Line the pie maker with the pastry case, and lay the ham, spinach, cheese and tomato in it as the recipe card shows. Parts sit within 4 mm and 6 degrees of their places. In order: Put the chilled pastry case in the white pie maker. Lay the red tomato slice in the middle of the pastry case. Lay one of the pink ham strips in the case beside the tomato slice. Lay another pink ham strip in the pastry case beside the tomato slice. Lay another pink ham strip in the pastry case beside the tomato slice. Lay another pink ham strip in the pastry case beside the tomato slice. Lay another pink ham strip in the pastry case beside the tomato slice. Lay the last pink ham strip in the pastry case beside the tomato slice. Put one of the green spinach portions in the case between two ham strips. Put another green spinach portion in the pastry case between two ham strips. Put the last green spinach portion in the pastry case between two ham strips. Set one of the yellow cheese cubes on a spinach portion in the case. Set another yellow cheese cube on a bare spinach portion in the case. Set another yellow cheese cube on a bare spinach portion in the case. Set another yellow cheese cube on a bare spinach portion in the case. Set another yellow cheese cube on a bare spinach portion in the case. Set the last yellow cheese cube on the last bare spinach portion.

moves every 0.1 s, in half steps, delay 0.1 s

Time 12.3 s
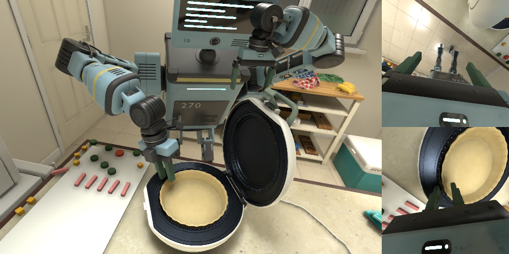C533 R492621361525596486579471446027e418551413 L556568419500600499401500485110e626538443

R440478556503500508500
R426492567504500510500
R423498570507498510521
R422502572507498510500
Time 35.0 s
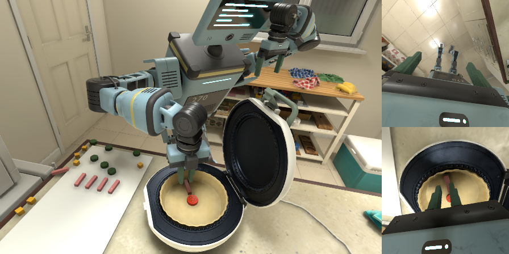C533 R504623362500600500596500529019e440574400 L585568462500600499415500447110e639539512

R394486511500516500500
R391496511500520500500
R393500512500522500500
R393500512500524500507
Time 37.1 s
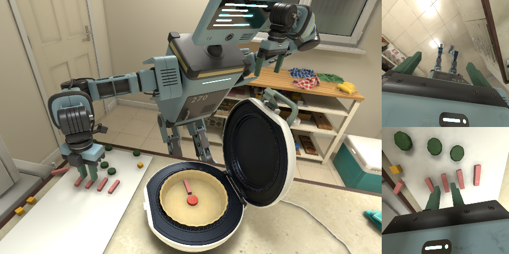C533 R429637371500600500598500478026e397594440 L585568463500600499415500447110e639539512

R501522501
R500514500
R500508500
hold
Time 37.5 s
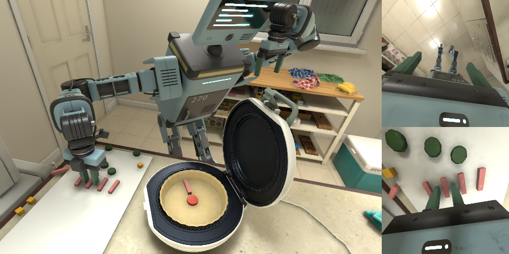C533 R429641371500600500598500478026e397594441 L585568463500600499415500447110e639539512

hold
R500500500500500500484
hold
hold
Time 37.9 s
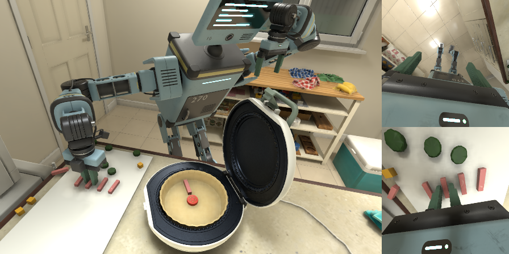C533 R429641371500600500598500478012e397594441 L585568463500600499415500447110e639539512

R500500500500500500497
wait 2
R500496500
R501474499
R510450496500502500500
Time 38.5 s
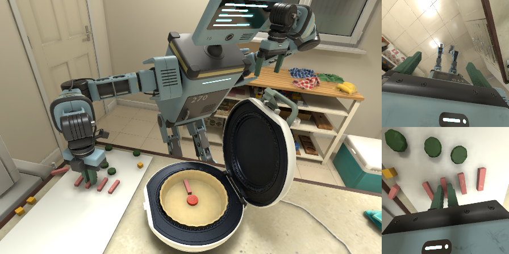C533 R429640371500600500598500478011e397594441 L585568463500600499415500447110e639539512

R531434488500504500500
R554432477501508499500
R575442467500514500500
R586456464500520500500
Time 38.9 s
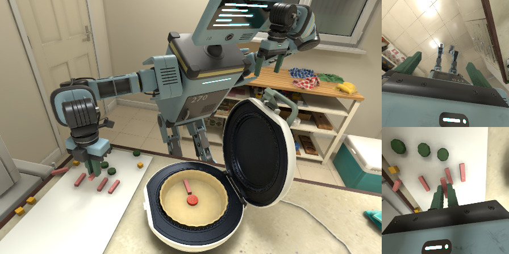C533 R437627368500600500596500473011e400591435 L585568463500600499415500447110e639539512

R592470461500522500500
R596478459501522499500
R597486458501522499500
R597490458500522500500e563468441
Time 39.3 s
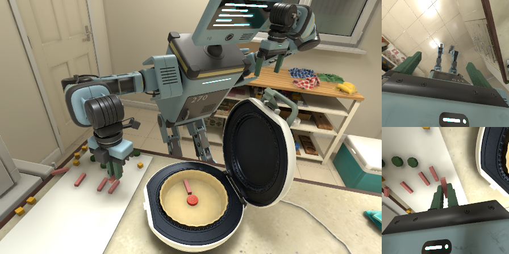C533 R457620359500600501591500458011e410582420 L585568463500600499415500447110e639539512

R597494458499522499500e567478443
R597496458499522499500
R597498458500522500500
R596500459500522500500
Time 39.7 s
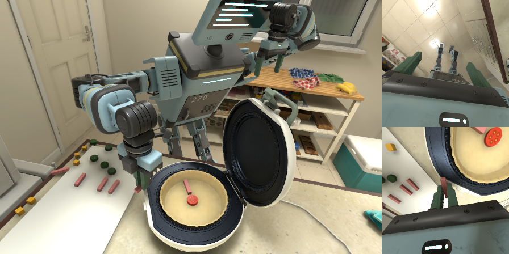C533 R478619350500600500582500443011e425576408 L585568463500600499415500447110e639538512

R594500461499518499500
R586500464499514499500
R569500470499510499500
R549500478e555498481
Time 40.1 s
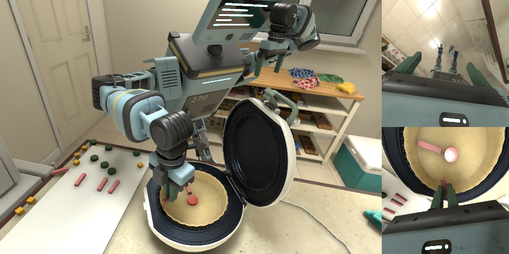C533 R498619342500600501575500433011e444572399 L585568463500600499415500447110e639538512

R525500488e527506490
hold
hold
hold
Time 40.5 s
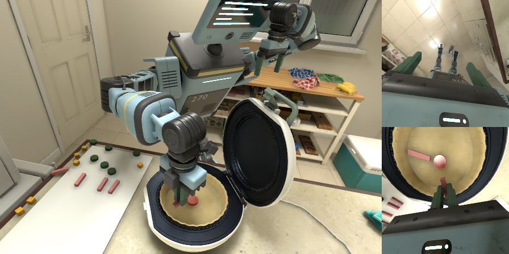C533 R503619340501600500574499432011e451572397 L585568463500600499415500447110e639538512

hold
hold
R501518501
R503536503
R501544501
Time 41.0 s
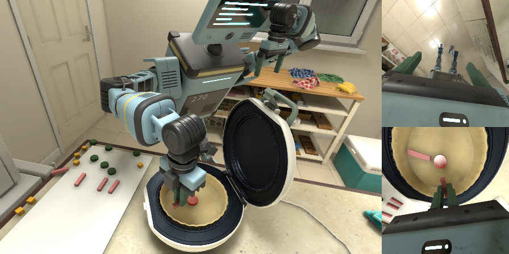C533 R503620340501600500574499433011e451572397 L585568463500600499415500447110e639538512

R501536499
R500528500
R500522500
R500514500
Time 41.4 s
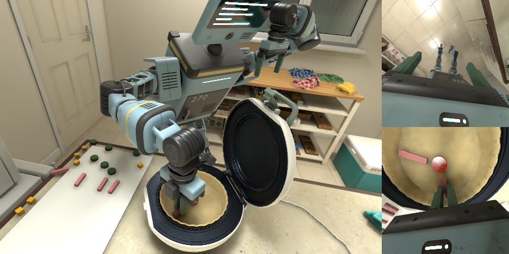C533 R503629340501600500574500433011e450575396 L585568462500600499415500447110e639538512

R500508500
R500504500
hold
hold
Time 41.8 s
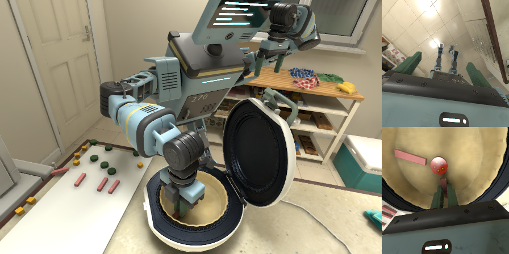C533 R503631340500600500574499433011e450576396 L585568463500600499415500447110e639538512

hold
R500500500501500501508
hold
R500500500500500500500
hold
R500496500
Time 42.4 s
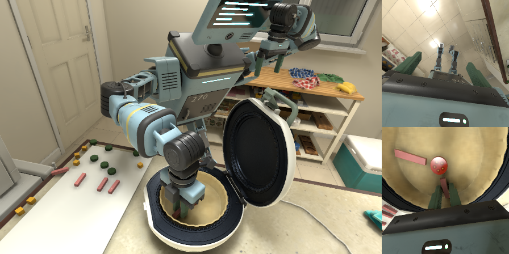C533 R503631340500600500574500433019e451576396 L585568462500600499415500447110e639538512

R499472501
R490448504
R459446516500502500500e461490515
R425460530500504497500
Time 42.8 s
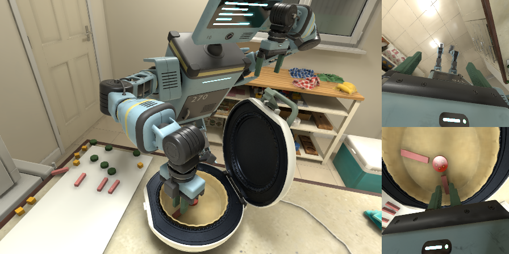C533 R502625340500600500574500433019e450573397 L585568462500600499415500447110e639538512

R404480538500506497500
R399490541499510496500
R400500542500512494500
R401500541500514494507
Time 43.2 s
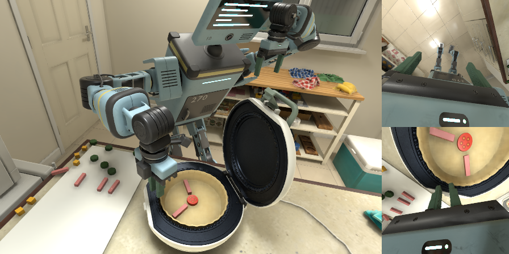C533 R484620348502600499570498429019e431574405 L585568463500600499415500447110e639538512

R400500539500514494500
R399500541499514493500
R399500541497514494500
R400500539499514496500
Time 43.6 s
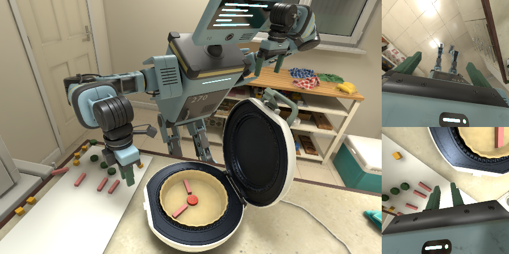C533 R462619357507600497562493422026e413581418 L585568462500600499415500447110e639539512

R401500541500514494500
R401500541497514494500
R400502539497514494500e461538565
R400504539499514496500e467534568
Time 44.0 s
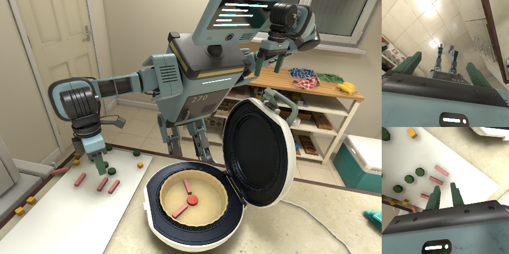C533 R441619365511599494553489416026e401591433 L585568462500600499415500447110e639539512

R399506541499516496500e472532565
R400510539497516494500
R401520538497514494500e479522567
R404528538497512494500e480504570
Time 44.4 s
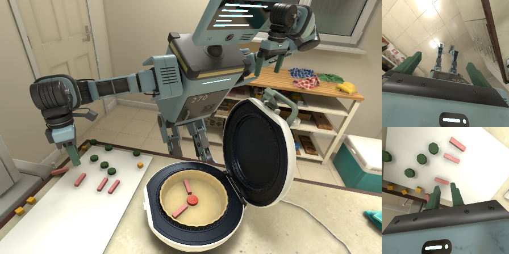C533 R419621374515598491543485411026e395598447 L585568463500600499415500447110e639539512

R413540535497510497500e482496567
R425550530499508499500
R451550519
R476546507
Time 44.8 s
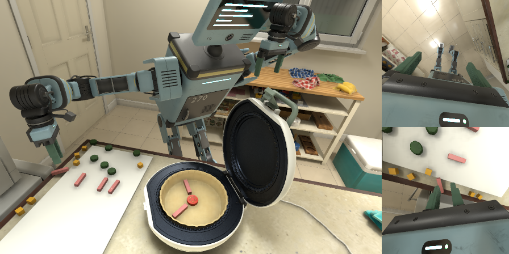C533 R400629382517598488535482408026e391599461 L585568463500600499415500447110e639539512

R493528501
R499510501
hold
hold
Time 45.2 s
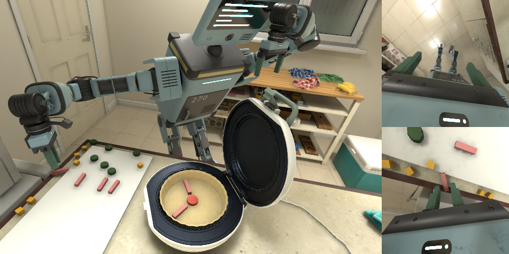C533 R397635383517598488535482408026e391601464 L585568462500600499415500447110e639539512

R506516497508502500500
R510530498517502497500
R510530498514500497500
R504522499
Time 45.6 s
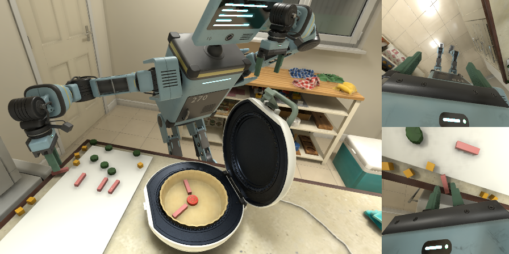C533 R398639383518598494534488407026e391600461 L585568463500600499415500447110e639539512

R501514499
R501506499
hold
hold
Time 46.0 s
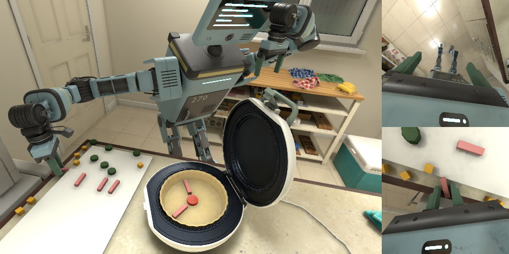C533 R398642382518598496534490407026e391600460 L585568463500600499415500447110e639539512

R500500500500500500484
hold
hold
hold
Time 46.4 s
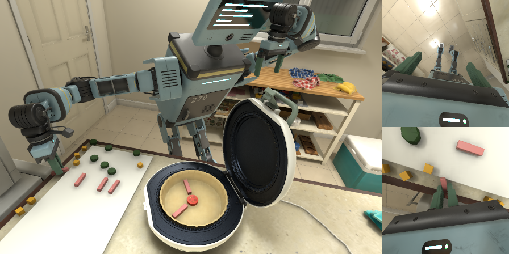C533 R398642382518598496534490407011e391600460 L585568463500600499415500447110e639539512

R500496500
R503474500
R510450498
R531432491499502501500
R556426482500506503500
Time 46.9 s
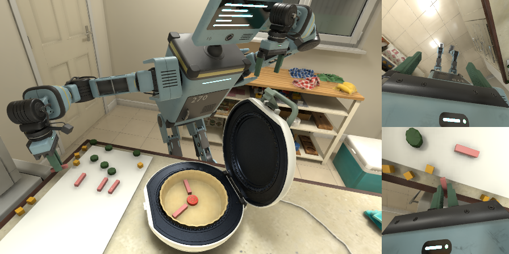C533 R399637382518598496534490407011e392599459 L585568463500600499415500447110e639539512

R578438475501512504500
R592454472501516504500
R599468471501518504500
R600476469503518503500
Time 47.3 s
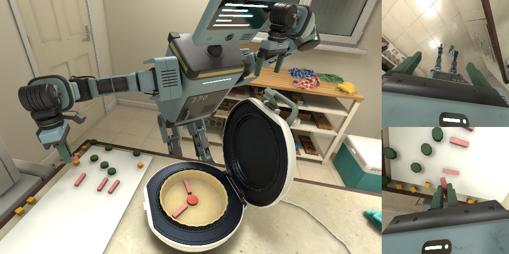C533 R415623377515599495527491404011e393596451 L585568463500600499415500447110e639539512

R601484468504520504500
R603490469503520506500
R603494469503520506500
R603496469501520504500
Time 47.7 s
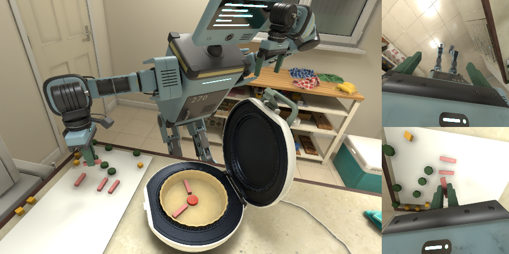C533 R439619370509599495512494401011e400589434 L585568462500600499415500447110e639539512

R603498469503520503500
R603500469504520504500
R603500469504520504500
R603500469504520504500e564474431
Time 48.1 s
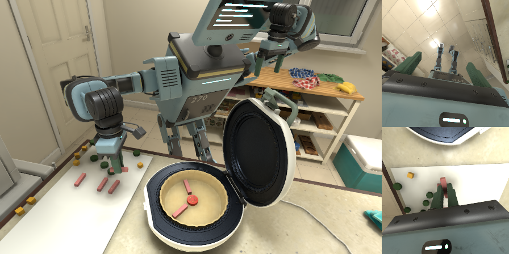C533 R459619364505600497498497400011e408584423 L585568463500600499415500447110e639539512

R603500469504520504500
R603502469503518503500
R602500471500514503500
R593500474501512501500
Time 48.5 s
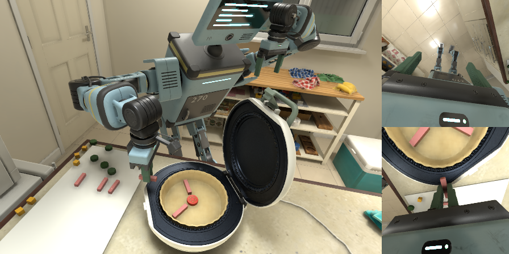C533 R481619357502600499484499401011e424578408 L585568462500600499415500447110e639538512

R575498478501506501500
R552500484500502500500
R527500493
R508500497
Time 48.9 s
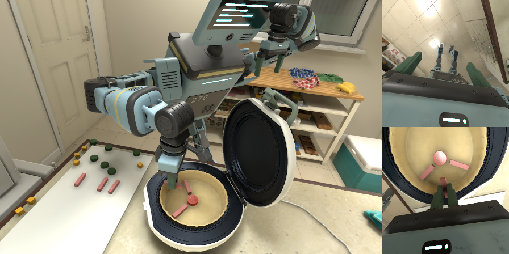C533 R499619352500600500478500402011e439575400 L585568462500600499415500447110e639539512

hold
hold
R500520500
R500538500
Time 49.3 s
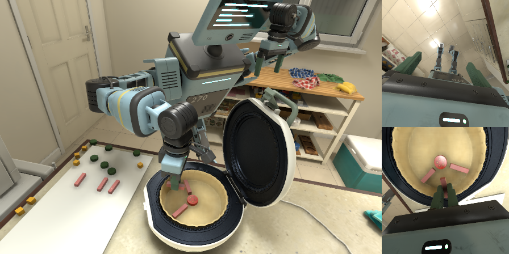C533 R499619352500600500478500402011e440575400 L585568463500600499415500447110e639539512

R500544500
R500538500
R499530501
R500522500
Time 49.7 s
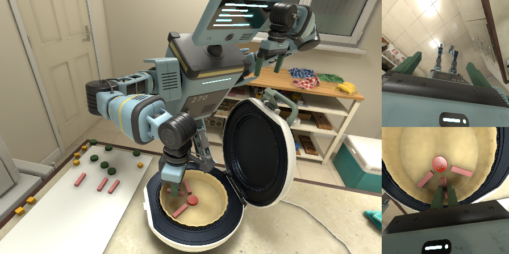C533 R499628352500600500479500402011e439577400 L585568462500600499415500447110e639539512

R500514500
R500510500e501492501 Le500500500
hold
hold
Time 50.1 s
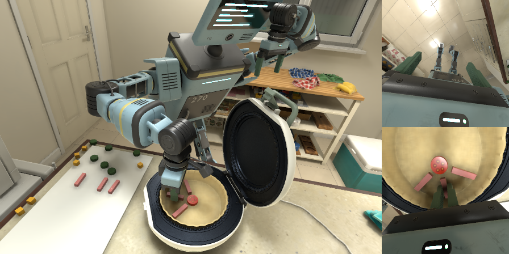C533 R499631352500600500479500402011e439577400 L585568463500600499415500447110e639539512

hold
R500502500500500500508
hold
hold
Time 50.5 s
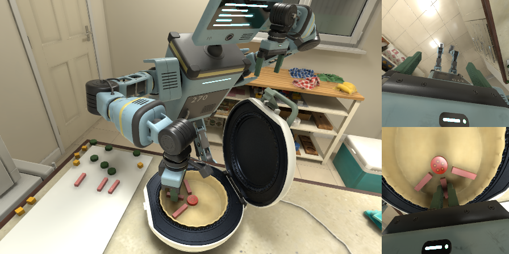C533 R499631352500600500479500402019e439577400 L585568463500600499415500447110e639539512

hold
R500494500
R497470500
R489448503500502500500
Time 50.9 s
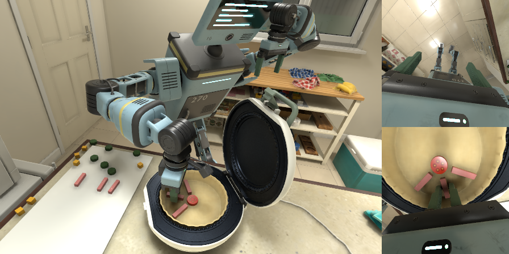C533 R499630352500600500479500402019e439576400 L585568463500600499415500447110e639539512

R455446512500510500500
R420460522501522501500
R398480527500538500500
R393494527500552500500
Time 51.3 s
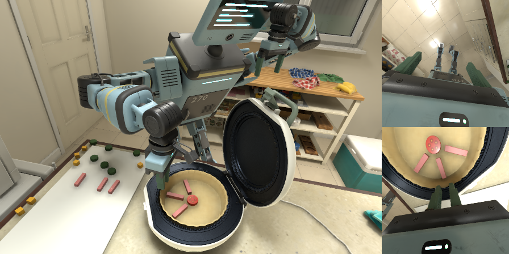C533 R487620355500600500467500406019e431574405 L585568463500600499415500447110e639539512

R391500528500562500500
R393500527503564500507
R393500527503564500500
R391502528500564500500
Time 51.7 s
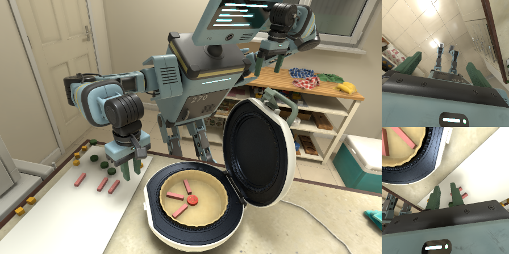C533 R464620361501600500429500430026e415579416 L585568463500600499415500447110e639539512

R391504528500564500500
R393508527501564501500
R394514528501564501500e461536557
R396522527500564500500e464534560
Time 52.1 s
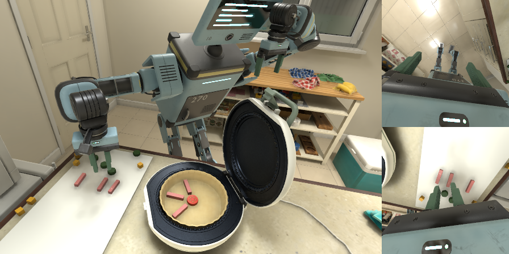C533 R440621367500600500404500471026e404588429 L585568463500600499415500447110e639539512

R403536525500556500500e471528555
R417548522501544501500e478526548
R446550512500526500500
R475546506500512500500
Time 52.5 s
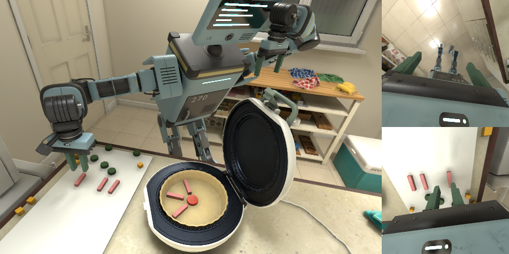C533 R421629372500600500400500509026e397595441 L585568463500600499415500447110e639538512

R492528503
hold
hold
hold
R501516499
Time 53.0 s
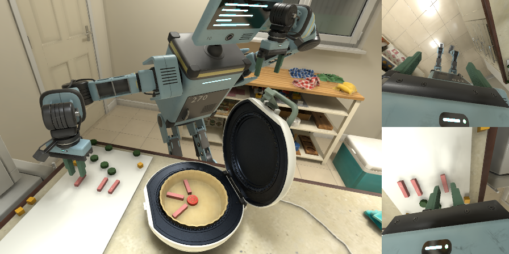C533 R419634373500600500401500512026e396597444 L585568463500600499415500447110e639538512

R503530500500502500500
R501532501
R501524501
R500514500
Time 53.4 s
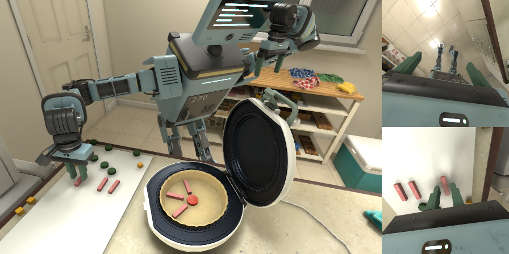C533 R419639373500600500401500513026e396597445 L585568462500600499415500447110e639538512

R500506500
R500502500
R500502500500500500484
hold
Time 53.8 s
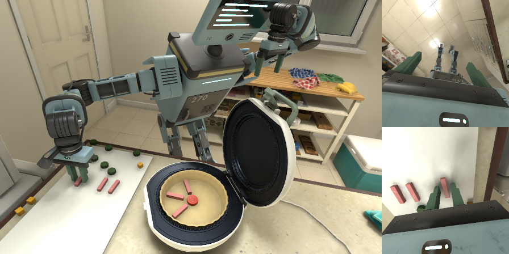C533 R419641373500600500401500513026e395597445 L585568463500600499415500447110e639538512

hold
hold
R500496500
R503474500
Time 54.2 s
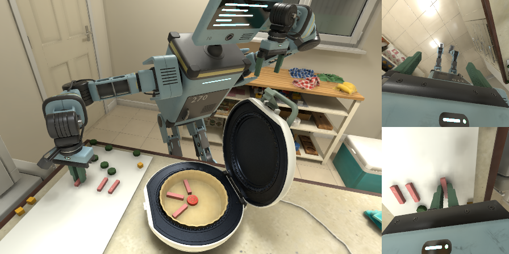C533 R419641373500600500401500513011e395597445 L585568463500600499415500447110e639538512

R510450496
R531434488500498500500
R554430480500496500500
R575442472500492500500
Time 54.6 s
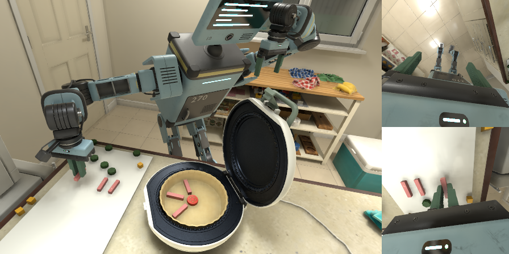C533 R422632372500600500401500512011e397596442 L585568463500600499415500447110e639538512

R587456468500488500500
R593470465501486501500
R597478464500486500500
R599486462500486500500
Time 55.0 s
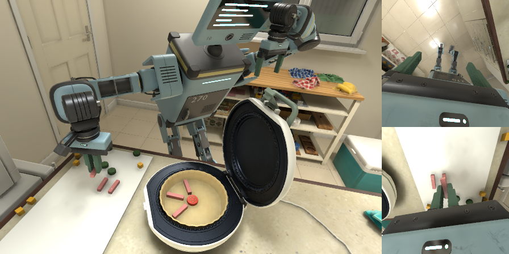C533 R440622365500600500400500504011e403588429 L585568463500600499415500447110e639538512

R599490462500484500500
R599492462500484500500
R597496464499486499500e560476444
R599498465499486499500e566478447
